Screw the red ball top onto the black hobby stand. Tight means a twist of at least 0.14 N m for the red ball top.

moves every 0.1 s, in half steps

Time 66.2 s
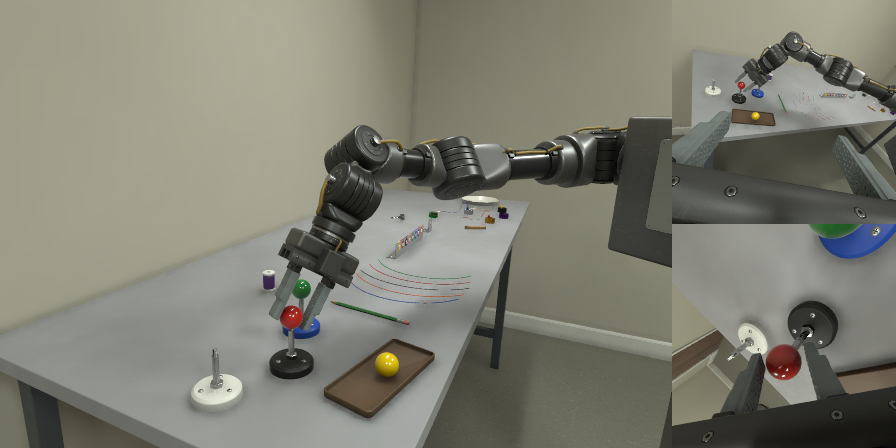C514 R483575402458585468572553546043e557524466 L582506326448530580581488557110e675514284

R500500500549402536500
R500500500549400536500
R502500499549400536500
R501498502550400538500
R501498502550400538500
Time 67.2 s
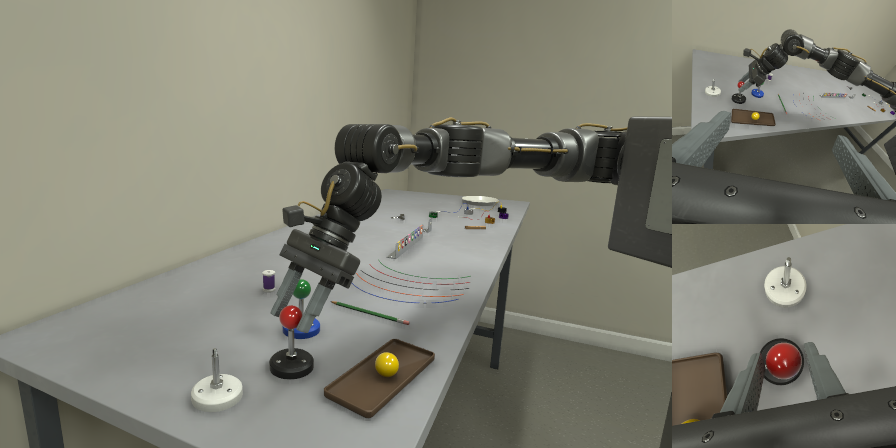C514 R483575402458585469417477551043e557515465 L582506326448530580581488557110e675514284

R501498502523454515500
R501498502496506497500
R500500500472556480500
R500500500458586469500
R500502500451598464497
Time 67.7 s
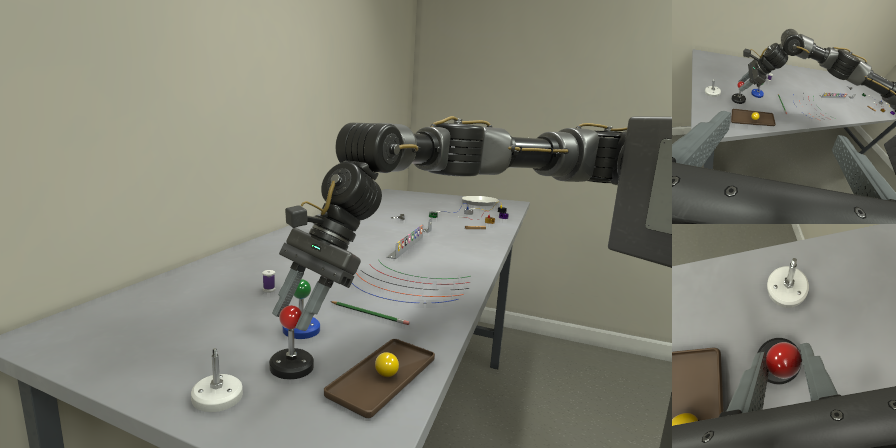C514 R483575402458585469423484561035e557515465 L582506326448530580581488557110e675514284

R498502501448600463500
R498500501448600463500
R498500501448602463500
R498500501449600465500
R498500501449600465500
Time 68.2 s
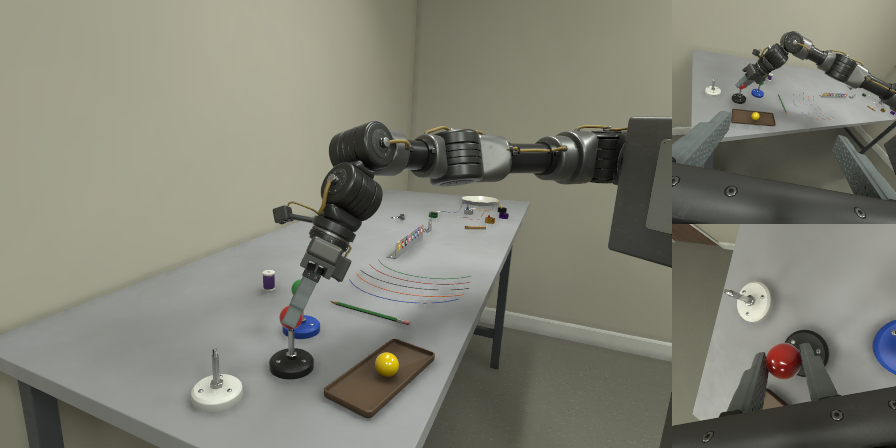C514 R483575402458585469501535594035e557520465 L582506326448530580581488557110e675514284

R499500503450600462500
R501500502448600463500
R501500502449600465500
R499500503449600465500
R499500503451600464500
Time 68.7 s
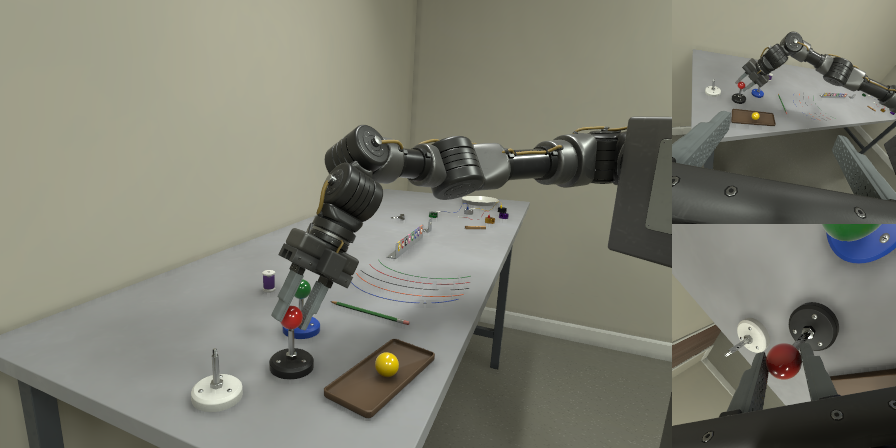C514 R483575402457585469578552534035e557524466 L582506326448530580581488557110e675514284

R501500502450600462500
R500500500450600462500
R500500500451600464500
R500500500449600465500
R498500501448600463500
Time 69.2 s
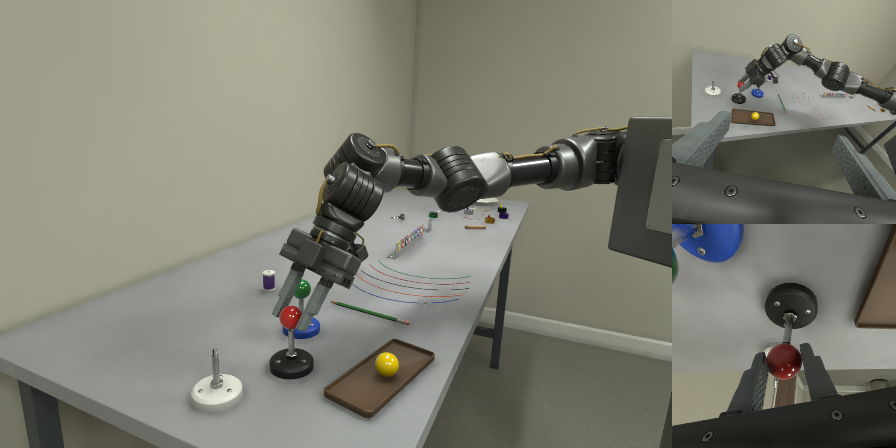C514 R483575402457585469578518440035e557530466 L582506326448530580581488557110e675514284

R498502501448598463500
R498500501448600463500
R498498501449600465500
R498500501452594466507
R499500503469560477500
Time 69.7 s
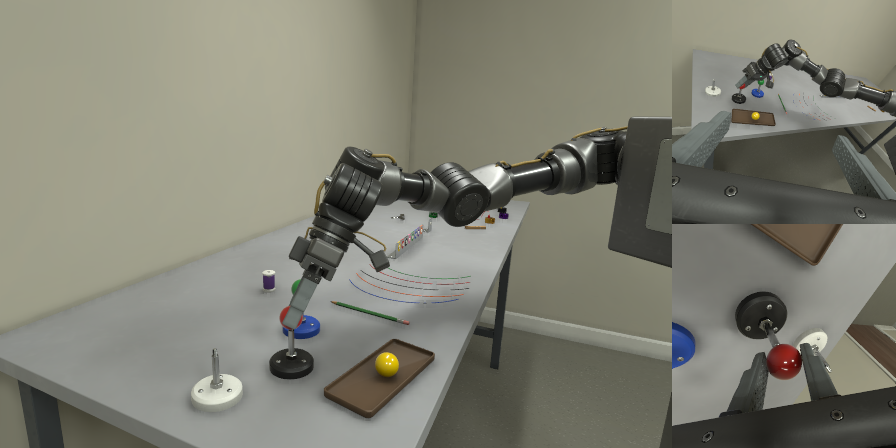C514 R483576402458585469503467406035e559537465 L582506326448530580581488557110e675514284

R499498503487526491500
hold
hold
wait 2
R501500502500500500500
hold
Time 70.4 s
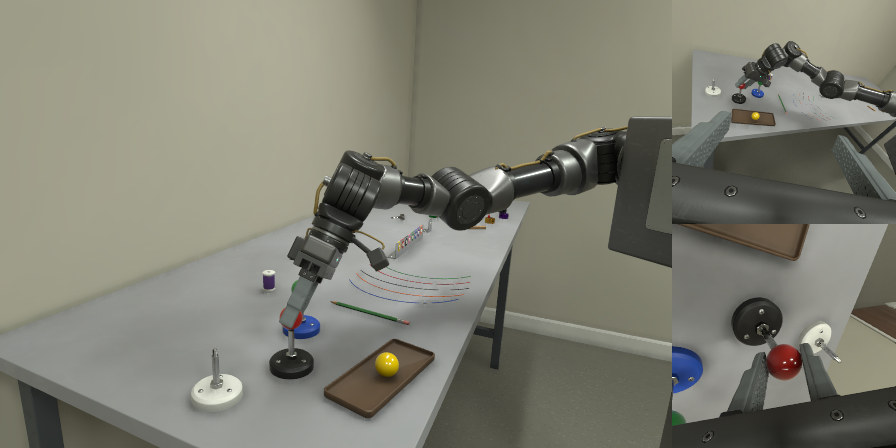C514 R483576402458585469490462408034e559538464 L582506326448530580581488557110e675514284

hold
hold
R499498503508484507510
R499498503516464514509
R499498503531436523500
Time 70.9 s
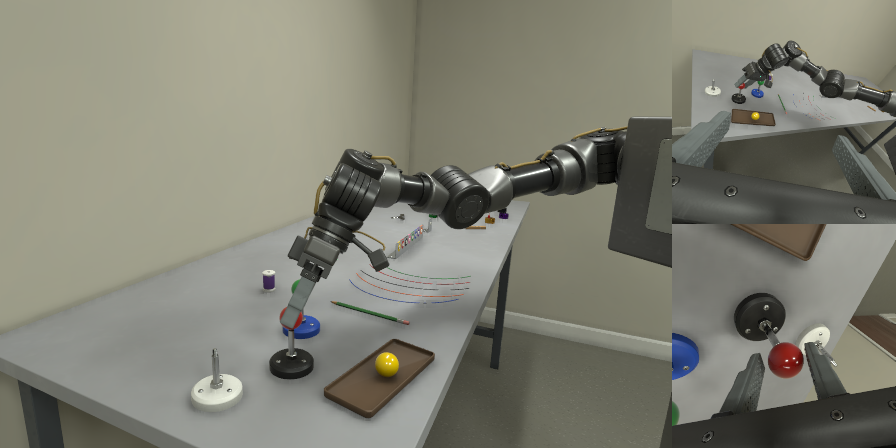C514 R483575403457585469507469405044e559538465 L582506326448530580581488557110e675514284

R502498499542414531500
R501498497549402536500
R502500499551400535500
R500498500551400535500
R501498502549400536500
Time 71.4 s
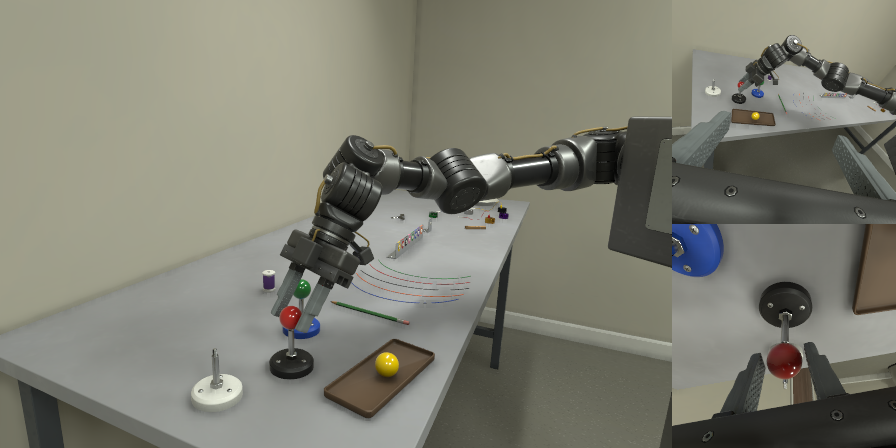C514 R483575402458585469580519443043e557530466 L582506326448530580581488557110e675514284

R501500502549400536500
R500498500549400536500
R500498500549400536500
R500498500550400538500
R501500502549402536500
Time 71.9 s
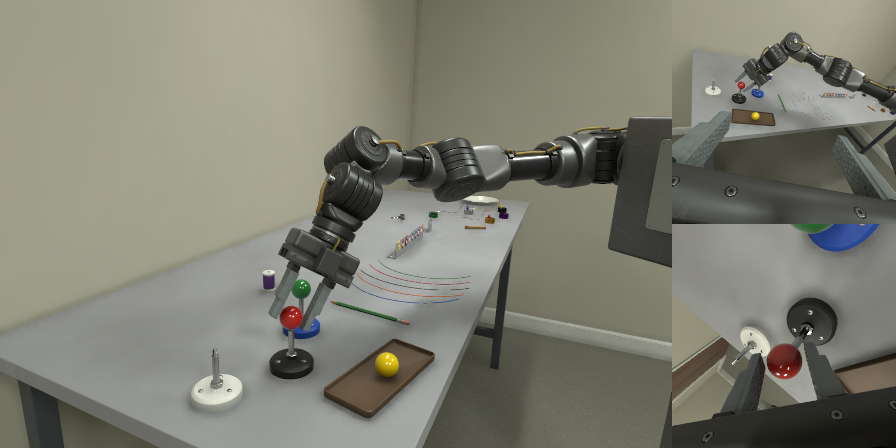C514 R483575402458585468577552537043e557525466 L582506326448530580581488557110e675514284

R501500502549400536500
R500498500549400536500
R500500500549402536500
R500498500550402538500
R500498500550400538500
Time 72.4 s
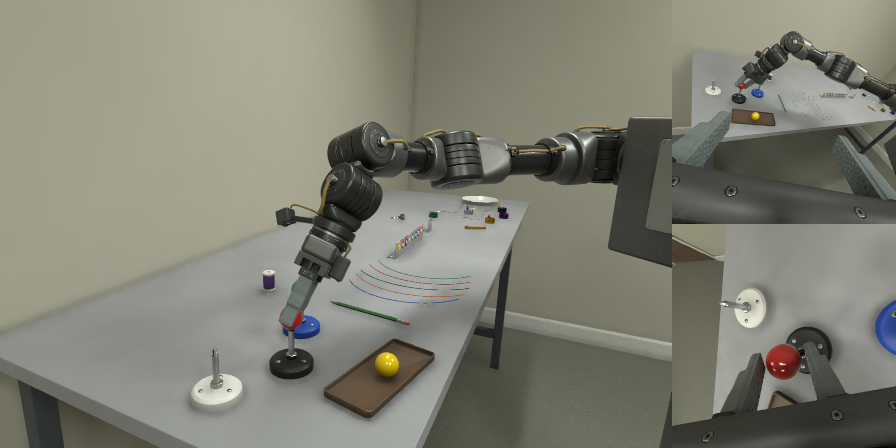C514 R483575402457585469499534594043e557520465 L582506326448530580581488557110e675514284

R500498500549400536500
R502500499551400535500
R502500499551400535500
R500498500549400536500
R499498503549400536500
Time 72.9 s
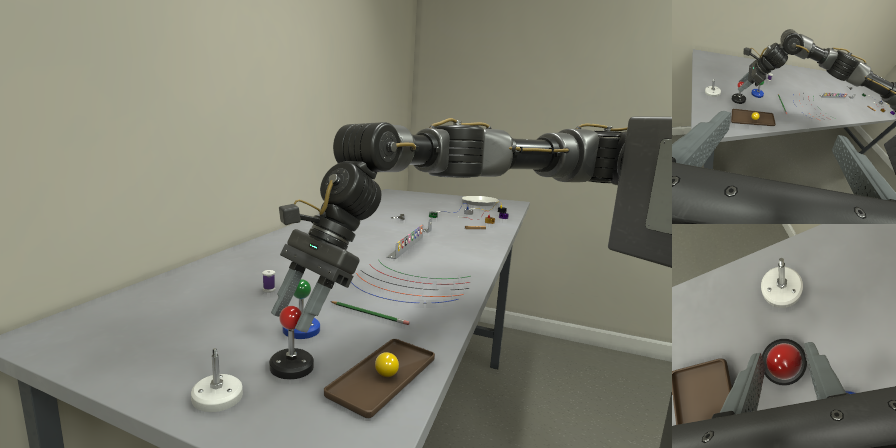C514 R483575402458585469421483559043e557516464 L582506326448530580581488557110e675514284

R499500503545410533489
R500500500522454518500
R502498499496506497500
R498498501472556480500
R498498501458586469500
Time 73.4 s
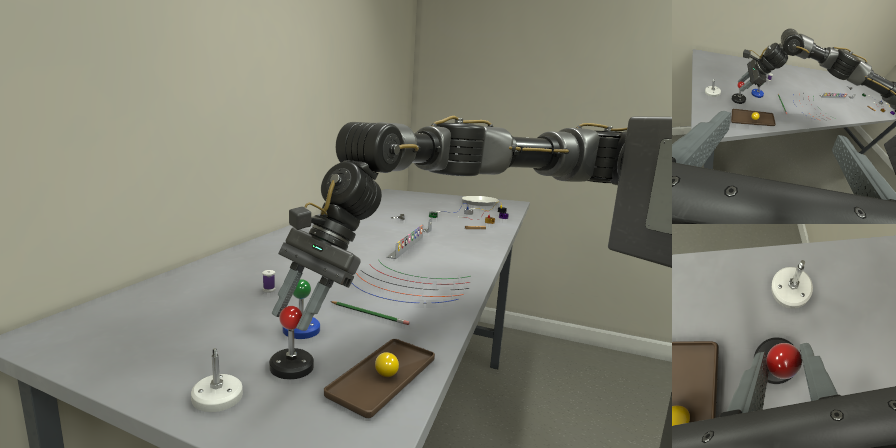C514 R483575402458585469418479553035e557515465 L582506326448530580581488557110e675514284

R499500503449600465497
R498500501448602463500
R501500502448600463500
R500498500448600463500
R500500500448602463500
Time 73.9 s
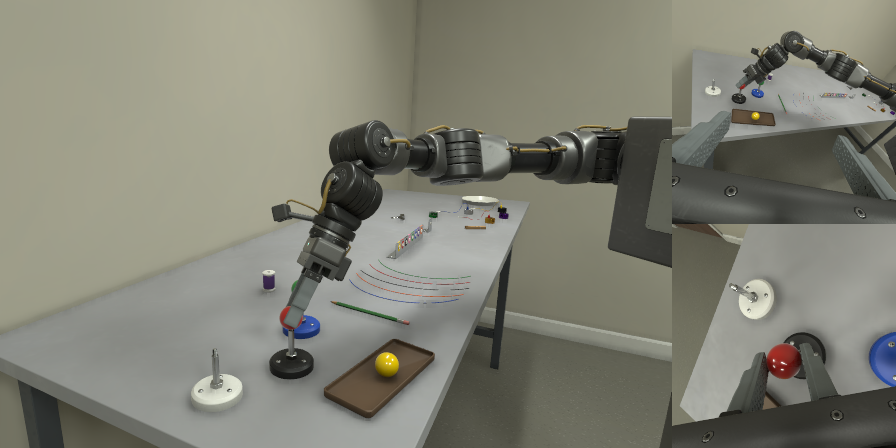C514 R483575402458585469482526595035e557519465 L582506326448530580581488557110e675514284

R500500500448602463500
R500498500448600463500
R500498500449600465500
R500498500449600465500
R500498500449598465500
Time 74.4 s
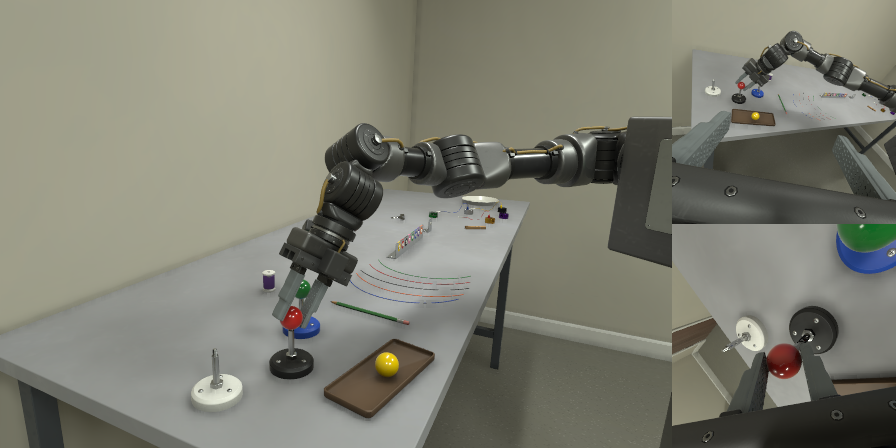C514 R483575402458585469574552543035e557523465 L582506326448530580581488557110e675514284

R500498500449598465500
R499498498449600465500
R497498499449600465500
R497498499448600463500
R497500499448600463500
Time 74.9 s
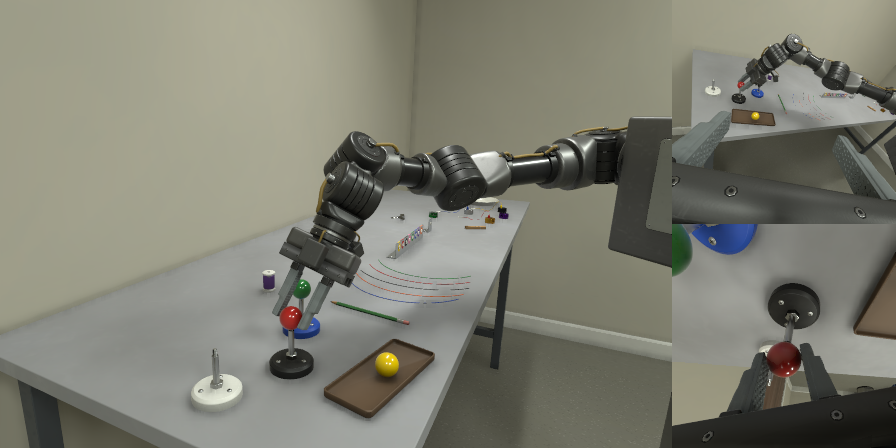C514 R483575402458585469583523449035e557529466 L582506326448530580581488557110e675514284

R498500501448600463500
R498500501449600465500
R498500501451600464500
R498498501448600463500
R500500500452594466500
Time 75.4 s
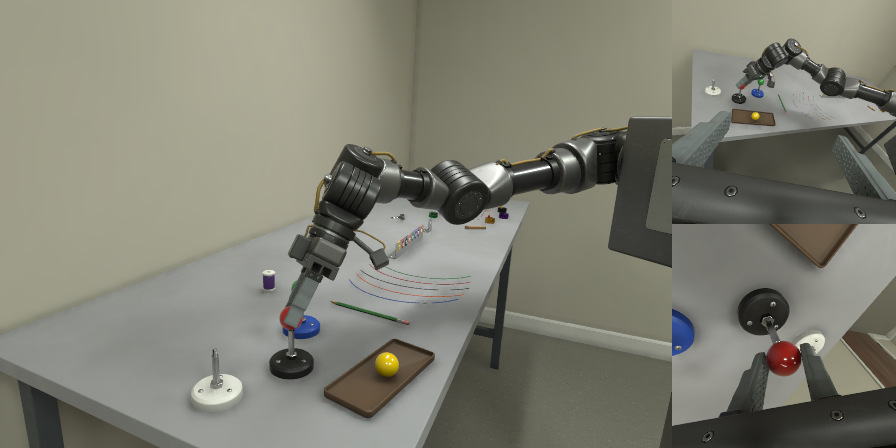C514 R483575402458585469511471405035e558535465 L582506326448530580581488557110e675514284

R500500500467562478500
hold
hold
hold
R500500500507486505509
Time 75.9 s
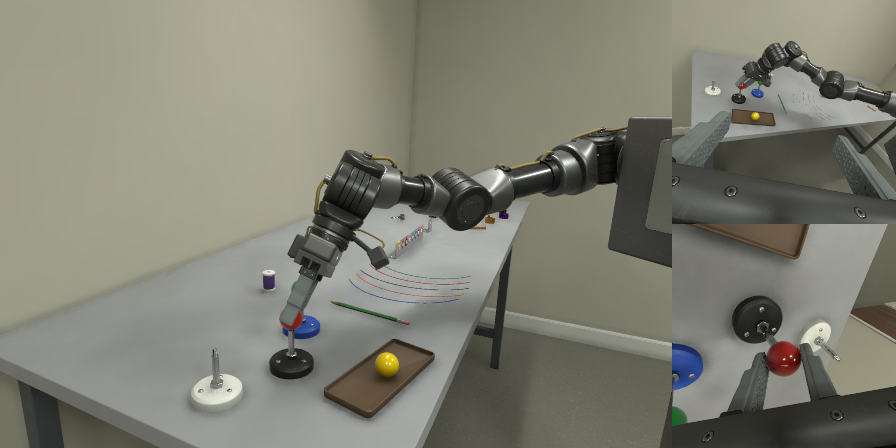C514 R483575402458585469492463408034e559539464 L582506326448530580581488557110e675514284

R500500500515468513500
R500500500529438522500
R500500500542414531500
R500498500549402536500
R501500502551402535500
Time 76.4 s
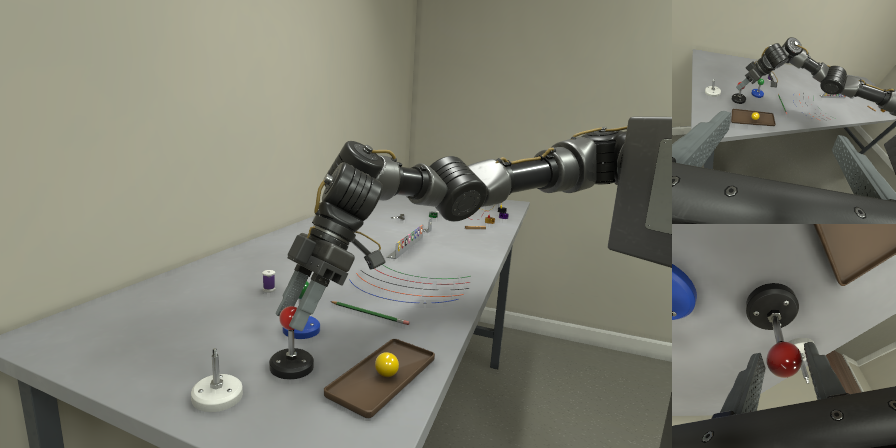C514 R483575402457585469556498417043e558534466 L582506326448530580581488557110e675514284

R500498500551400535500
R500500500549400536500
R500500500550400538500
R501500502550400538500
R503500501551400535500
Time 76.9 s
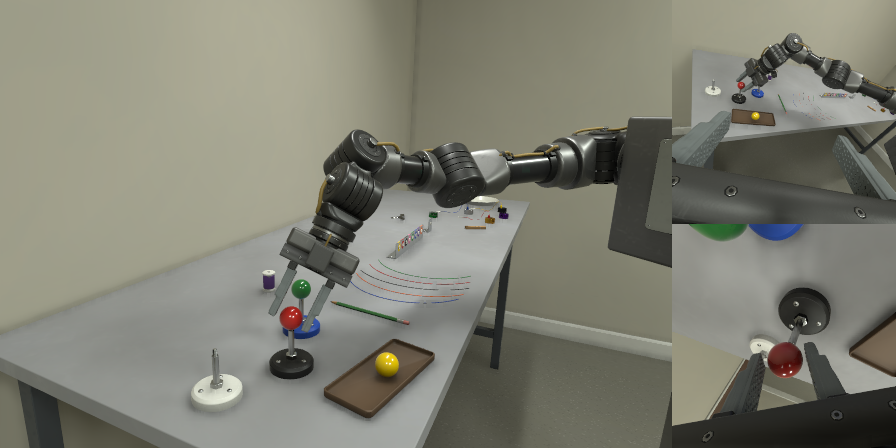C514 R483575402457585469590544498043e557527466 L582506326448530580581488557110e675514284

R501500502551402535500
R500498500549400536500
R500500500549400536500
R500498500549400536500
R500500500550400538500
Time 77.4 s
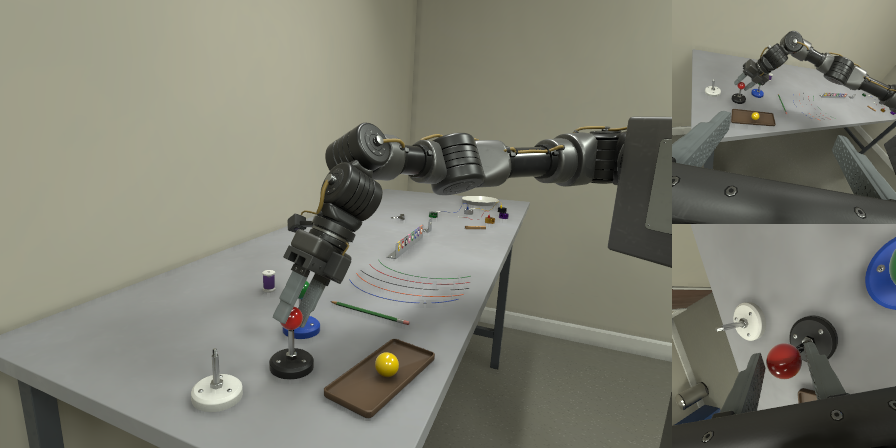C514 R483575402458585468535547581043e557522465 L582506326448530580581488557110e675514284

R500498500549400536500
R501500502551400535500
R500498500549400536500
R500500500549400536500
R500500500550400538500
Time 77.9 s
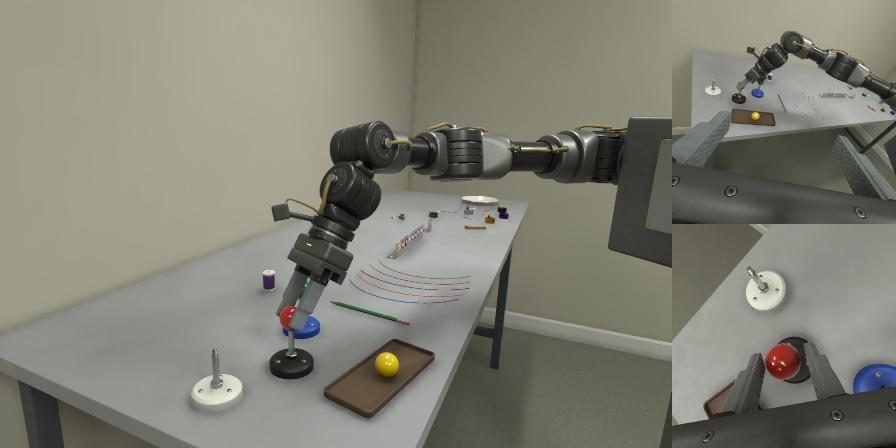C514 R483575402458585469454510588043e557518465 L582506326448530580581488557110e675514284

R502500499550400538500
R501500502549402536500
R501500502545410532489
R500500500523454515500
R500500500496506497500
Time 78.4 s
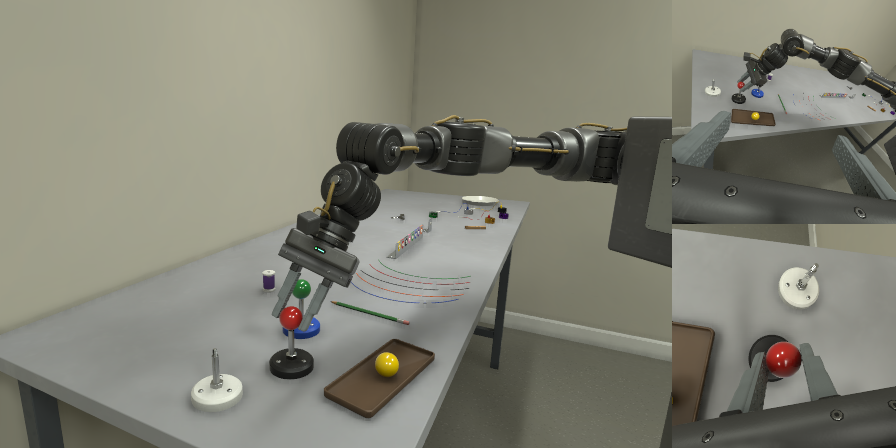C514 R483575402458585469411467530035e557514465 L582506326448530580581488557110e675514284

R499498498472556480500
R498498501456586470500
R498498501451598464497
R498500501448600463500
R498500501448604463500
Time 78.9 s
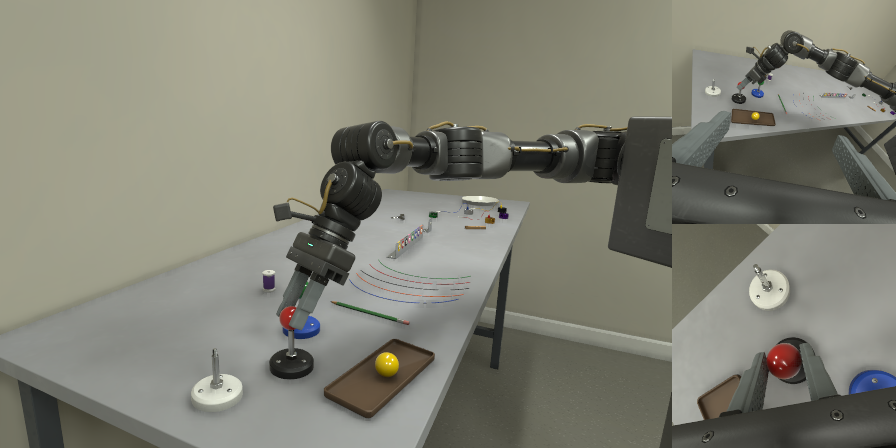C514 R483575402458585469448505585035e557517465 L582506326448530580581488557110e675514284

R500502500448602463500
R500500500450602462500
R500500500451600464500
R500498500449600465500
R500498500449600465500
